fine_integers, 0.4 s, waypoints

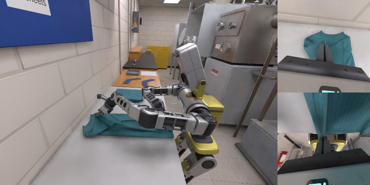R 180 34 921, -48 1 -88, 19 -97 -11, 3. L 676 33 994, 67 -13 -73, -19 -98 0, 3. Base. Camera 365 761 1501, 4 -91 -41, -100 -6 4
18028,3393,92068,-29650,-3362,7582,346,67575,3258,99405,28461,-2733,11154,314,0,0,0

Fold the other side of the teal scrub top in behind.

18174,1369,90817,-29485,-4876,7695,59,68075,-1755,95997,27517,-5324,10781,0,-24,2,0
